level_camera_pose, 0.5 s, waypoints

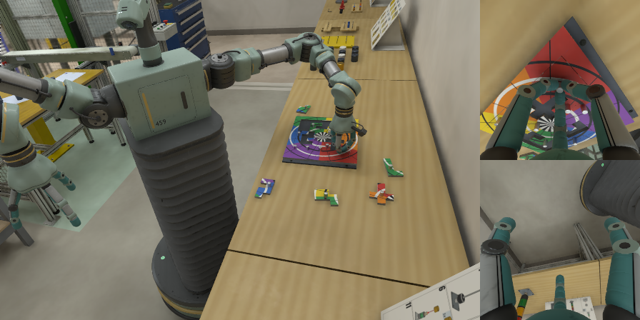R -495 497 540, 0 100 0, 89 0 46, 142, tips 0 -82 147, 71 41 147, -71 41 147. L 297 728 993, 0 100 0, -49 0 -87, 6, tips 0 11 146, 9 -5 147, -11 -6 146. Base. Camera 1578, -7 60 80, 99 11 0
R376624385500600500589500546142t500500500i500500500m500500500 L574682498500600500451500413006t500500500i500500500m500500500 B500500500

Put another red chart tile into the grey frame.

L574680498500600500451500413015t500504500i504497500m496497501
